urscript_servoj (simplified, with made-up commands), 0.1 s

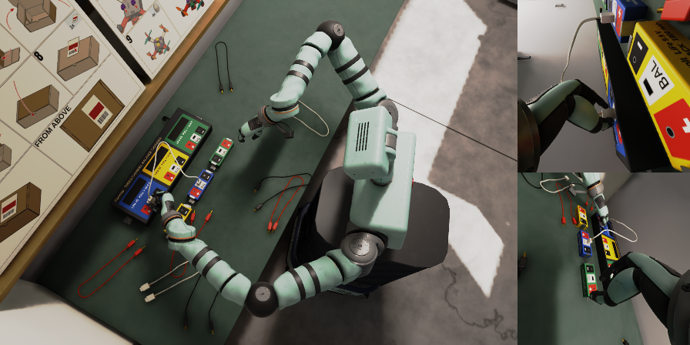R joints 131 65 -86 118 -117 77 -147, 520 -61 142, 5 -8 -100, 86 50 0, 13, tips 12 21 105, 13 57 105, 5 36 62. L joints 98 65 -84 74 -39 20 71, 765 194 59, 77 -7 -63, -10 97 -23, 9, tips 8 -26 103, 12 -57 106, 6 -38 53. Torso joints 119. Base. Camera 441 530 1333, 2 -38 -93, -97 -23 8
right: servoj([2.2792, 1.1346, -1.5020, 2.0518, -2.0421, 1.3437, -2.5597])
right: rq_move(213)
right: set_thumb([0.012, 0.021, 0.105])
right: set_index([0.013, 0.057, 0.105])
right: set_middle([0.005, 0.036, 0.062])
left: servoj([1.7181, 1.1381, -1.4602, 1.2969, -0.6758, 0.3513, 1.2351])
left: rq_move(228)
left: set_thumb([0.008, -0.026, 0.103])
left: set_index([0.012, -0.057, 0.106])
left: set_middle([0.006, -0.038, 0.053])
set_torso([0.119])
set_base([0.000, 0.000, 0.0000])

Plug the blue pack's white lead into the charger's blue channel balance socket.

right: servoj([2.2780, 1.1345, -1.5024, 2.0524, -2.0430, 1.3430, -2.5584])
right: set_thumb([0.012, 0.021, 0.104])
right: set_index([0.012, 0.057, 0.105])
left: servoj([1.7676, 1.1910, -1.5072, 1.3754, -0.6829, 0.3254, 1.2953])
left: rq_move(226)
left: set_middle([0.006, -0.037, 0.055])
set_base([0.000, 0.000, -0.0001])
